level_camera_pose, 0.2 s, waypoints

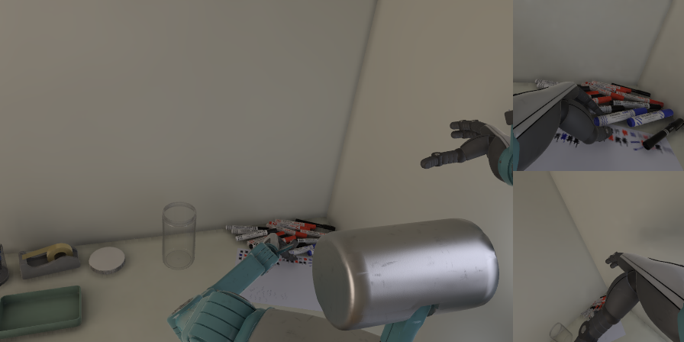R 333 350 676, -74 44 52, 58 1 82, 96, tips 15 -37 106, 21 130 107, 4 131 108. L 208 976 1080, 70 65 31, 41 0 -91, 15, tips 15 -25 124, 16 -67 125, 6 -44 75. Camera 994, 6 54 84, 99 -11 0
R583588419426544552558501582096t500500500i500500500m500500500 L552744520570565531541500409015t500500500i500500500m500500500

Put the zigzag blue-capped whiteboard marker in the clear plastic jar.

R583588419426543552558501581096i500499501m500499500 L552745519570564532541500409015i499499500
